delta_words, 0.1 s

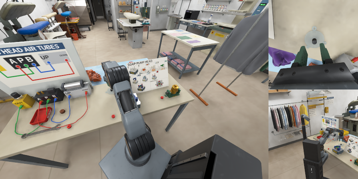R -214 558 626, 0 100 0, -61 0 -79, 40. Base. Head -48 45. Camera 665, 0 71 70, 100 0 0

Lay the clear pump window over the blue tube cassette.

R left 16 down 32 away 10 tipaway 0 B500500500 E501500
